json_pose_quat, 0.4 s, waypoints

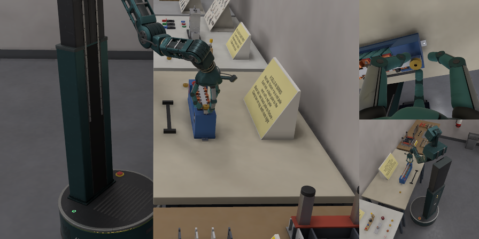R 560 -113 138, 0 0 -100, -21 -98 0, 41, tips 0 -29 152, 25 15 153, -24 14 152. Base. Camera 1209 -1569 856, -42 80 -44, 88 48 3
{"arm": {"position": [0.560, -0.113, 0.138], "rotation": [0.002, 0.995, -0.103, 0.000], "gripper": 0.041, "thumb": [0.000, -0.029, 0.152], "index": [0.025, 0.015, 0.153], "middle": [-0.024, 0.014, 0.152]}, "base": [0.000, 0.000, 0.000]}

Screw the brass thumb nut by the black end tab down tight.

{"arm": {"position": [0.559, -0.112, 0.140], "rotation": [0.000, 0.995, -0.103, 0.000], "gripper": 0.042, "index": [0.025, 0.014, 0.153], "middle": [-0.025, 0.014, 0.152]}}
